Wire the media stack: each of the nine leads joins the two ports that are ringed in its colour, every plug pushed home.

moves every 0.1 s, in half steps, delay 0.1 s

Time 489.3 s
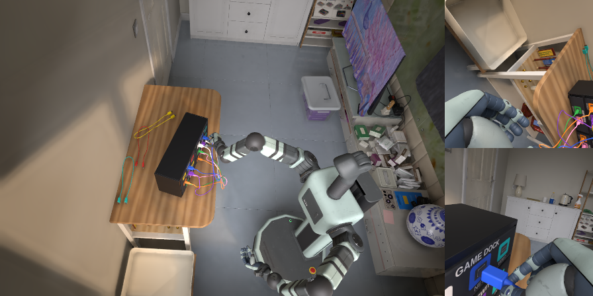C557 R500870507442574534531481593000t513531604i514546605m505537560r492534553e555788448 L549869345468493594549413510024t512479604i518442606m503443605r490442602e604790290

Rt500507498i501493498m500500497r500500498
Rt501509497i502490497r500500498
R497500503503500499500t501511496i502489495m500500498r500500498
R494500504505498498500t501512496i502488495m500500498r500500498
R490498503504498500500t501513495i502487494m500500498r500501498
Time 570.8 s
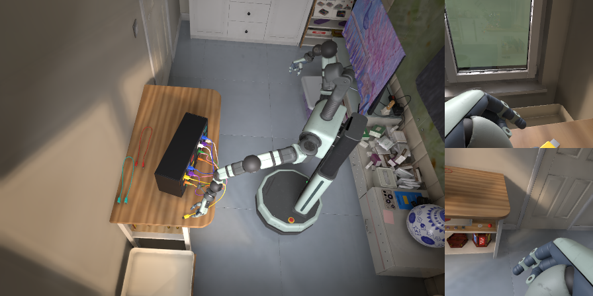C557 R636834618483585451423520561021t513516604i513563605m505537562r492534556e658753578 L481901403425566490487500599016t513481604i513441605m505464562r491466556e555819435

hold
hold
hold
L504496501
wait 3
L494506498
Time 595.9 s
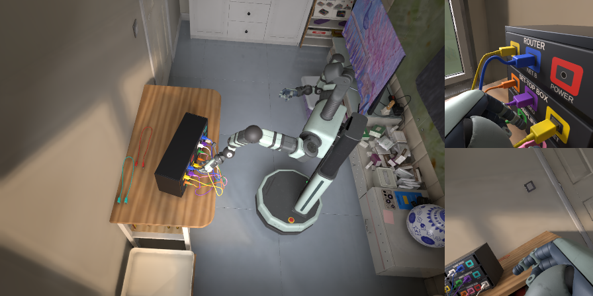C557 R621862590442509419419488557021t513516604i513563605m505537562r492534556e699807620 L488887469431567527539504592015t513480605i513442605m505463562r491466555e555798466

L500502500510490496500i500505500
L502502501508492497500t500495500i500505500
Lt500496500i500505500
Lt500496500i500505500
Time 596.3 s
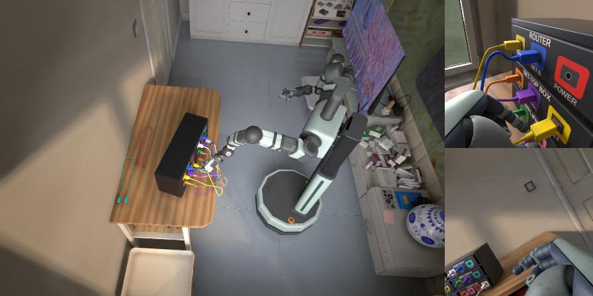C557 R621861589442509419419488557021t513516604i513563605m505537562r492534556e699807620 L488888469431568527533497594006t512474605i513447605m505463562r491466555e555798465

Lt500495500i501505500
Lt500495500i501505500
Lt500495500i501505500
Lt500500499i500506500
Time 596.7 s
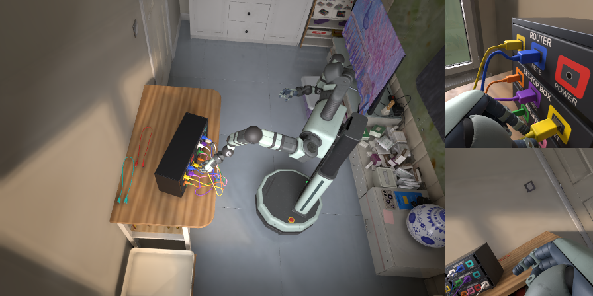C557 R621861589442509419419488557021t513516604i513563605m505537562r492534556e699807620 L488888469431568527533497594000t513469605i514452606m505463562r491466555e555798464

L498498499t500498499
Lt501493498i501506498r500500499
L501500498502500501500t502487496i502510495m500500497r500500497
Lt502483494i503515493
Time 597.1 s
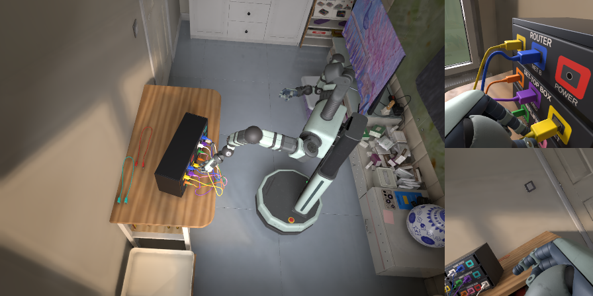C557 R621861589442509419419488557021t513516604i513563605m505537562r492534556e699807620 L488888469431568527533496594000t512469604i514454606m505463562r491466555e555798464

L500498500
Lt501489496i502511496m500500497r500500498
Lt501490496i501509496r500500498
L498498499t502489496i501511495m500500497r500500498
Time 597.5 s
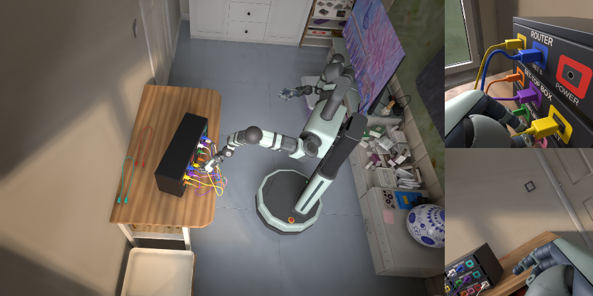C557 R621861589442509419419488557021t513516604i513563605m505537562r492534556e699807620 L489888469431568527533496594000t512464603i516458605m505463558r491466552e555798464

L493500497498502499500m500500497r500500498
L491502496496502499500r500500498
L489502500m500500498r500499498
L488500504m500500498r500499498
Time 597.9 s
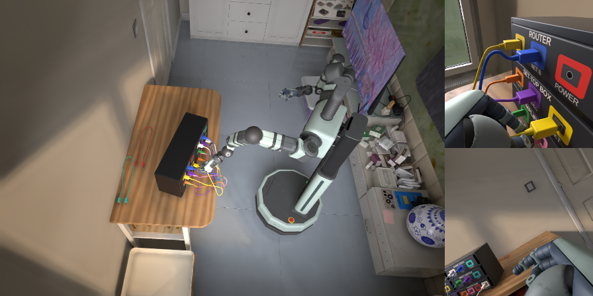C557 R622861589442509419419488557021t513516604i513563605m505537562r492534556e699807620 L488889468432568526533497594000t511464603i514458604m505463555r491466550e555798464

L486498507r500499498
L485496511m500499498
L485494511r500499499
L485492511
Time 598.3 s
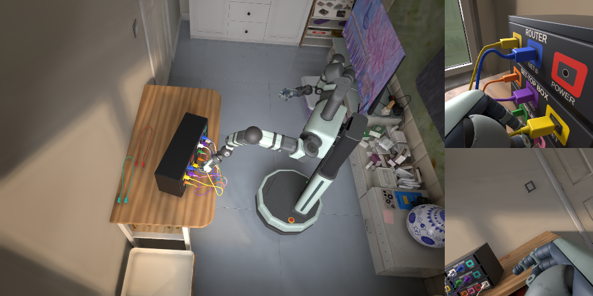C557 R621861589442510419419488557021t513516604i513563605m505537562r492534556e699807620 L487889469432569526533497594000t511464603i514457605m505462553r491465547e555799465

L482494512
L480496513
L480496513
hold
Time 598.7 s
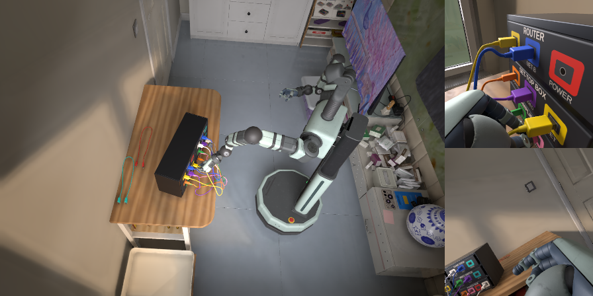C557 R622861589442510419419488557021t513516604i513563605m505537562r492534556e699807620 L486890469433569525533497594000t510463603i514457605m505462552r491464547e555800466

L484488513t504489496
L485484516
L485482516
L485482516
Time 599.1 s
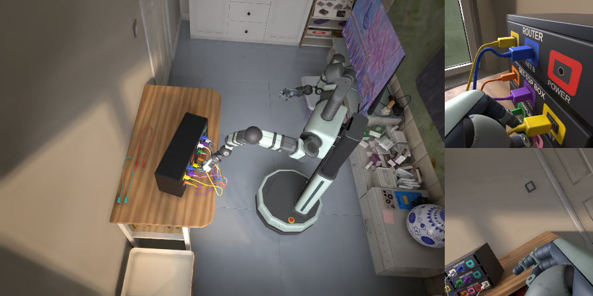C557 R622861589442510419419488557021t513516604i513563605m505537562r492534556e699807620 L486890469433570525533497594000t510463603i514456605m505462552r491464547e555800466

L485482516500502504500
hold
L484486513
L483488510
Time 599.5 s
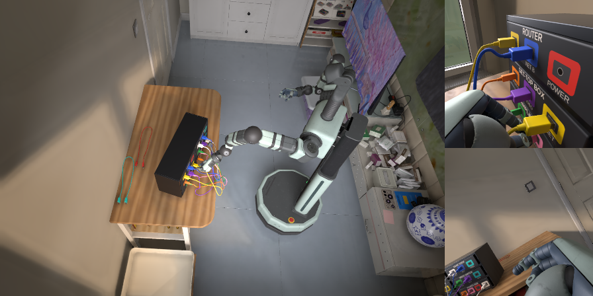C557 R621861589442510419419488557021t513516604i513563605m505537562r492534556e699807620 L486889470433570525532497595000t510462603i514455605m505462552r491464547e555800466

hold
hold
L489490506
L493490501
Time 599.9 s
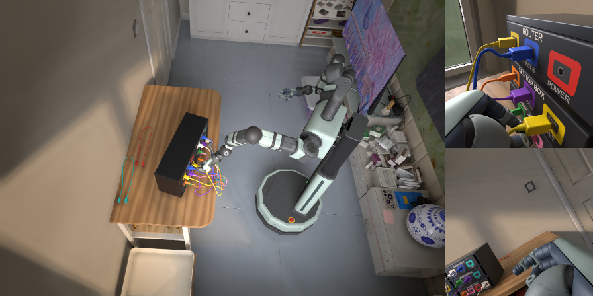C557 R622861589442510419419488557021t513516604i513563605m505537562r492534556e699807620 L486890469432569525533497594000t510462603i514456605m505462552r491464547e555800466

L496490500
L496490500
L496490500
hold
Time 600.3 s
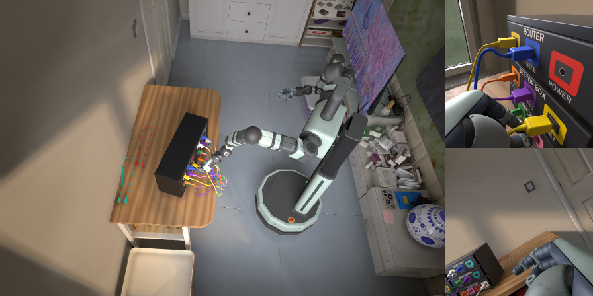C557 R621861590441510420419488558021t513516604i513563605m505537562r492534556e699807620 L486889469432569526533497594000t510462603i514456605m505462552r491464547e555800466

hold
L500496500t504493497i502511496m500500501
L505500498t503502500i500501499m500500503r500501503
L510500496t502513501i499490500m500501505r500500506
L513498494t502516501i499486500m500501505r500502508
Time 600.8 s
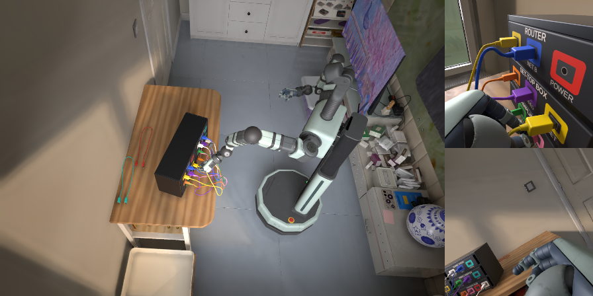C557 R621861589442510419419488557021t513516604i513563605m505537562r492534556e699807620 L487890469432568526534497594000t511465603i514456605m505462554r491465548e555800465

L511498494i499487501m500501505
L507500494m500500502
L504500495m500500502
L503498497m500500502
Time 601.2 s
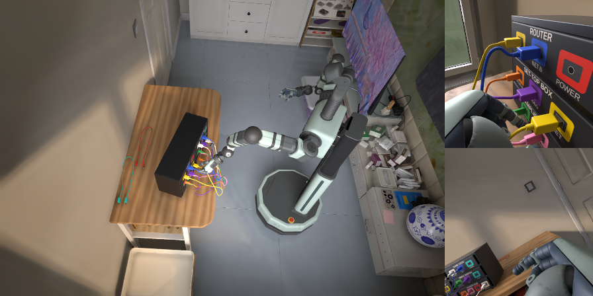C557 R621862589442509419419488557021t513516604i513563605m505537562r492534556e699807620 L488890468432568526534498594013t513479604i513442606m506463559r491466555e555799465

L503494499
L500488500m500500502
L500486500
L503488499m500500502
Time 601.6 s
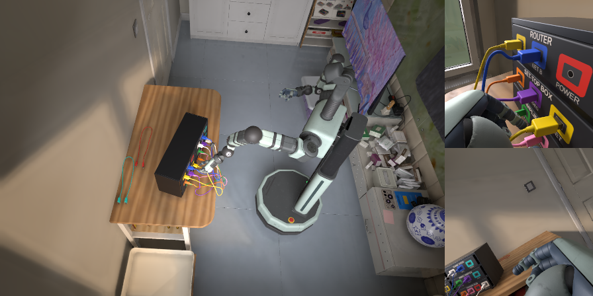C557 R621862589442509419419488557021t513516604i513563605m505537562r492534556e699807620 L488888469432568526534498594014t513480604i513442606m506463561r491466555e555798464

hold
L501498498
hold
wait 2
L500496496t500497500i500505499
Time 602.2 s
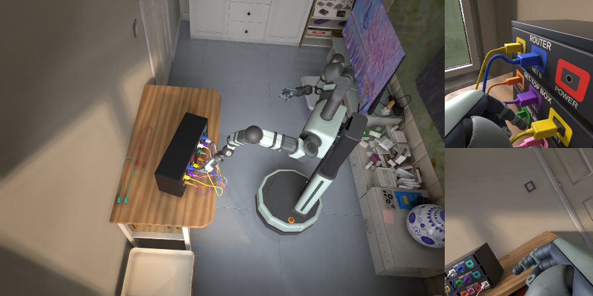C557 R621862589442509419419488557021t513516604i513563605m505537562r492534555e699807620 L489887469432568526534498594014t513480604i513442606m506463563r491466555e555797464

L496496494t500496500i500506499
L496496494t500496500i500506500
Lt500496500i500504500
L500498496t500497500i500504500
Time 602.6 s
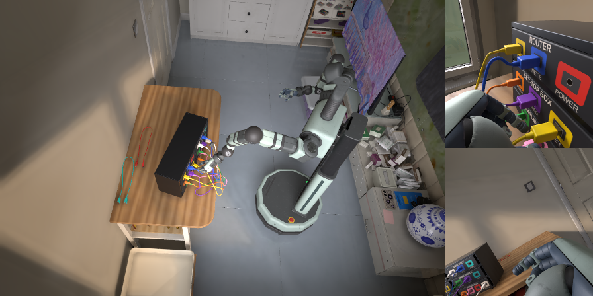C557 R621862589442509419419488557021t513516604i513563605m505537562r492534556e699807620 L488887468432568526534498594008t513476604i513447605m506463563r491466555e555797464

Lt500497500i501505500
L501498498t500496500
Lt500496500i501504500
Lt500501500i501505500
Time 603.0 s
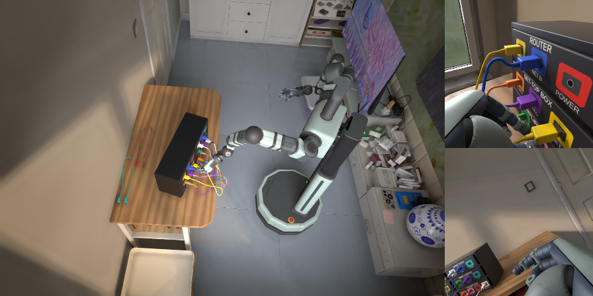C557 R621862589442509419419488557021t513516604i513563605m505537562r492534556e699807620 L488886468432568526534498594002t513473604i514452606m506463563r491466555e556797463

Li500505500
Lt500499500
Lt501492498i501506497m500500499r500500499
Lt501487496i502510495m500500497r500500497
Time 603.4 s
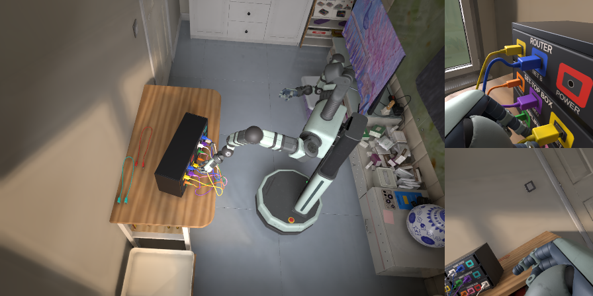C557 R621861589442509419419488557021t513516604i513563605m505537562r492534556e699807620 L488886468432568526534498594000t512473604i514456606m506463563r491466555e556797463

Lt502485495i503512494
L500500500t501491498i501507497m500500497
L499502504499496502500t501493499i500506498m500500497r500500498
L496504511499494504500t500492498i499508497r500500498
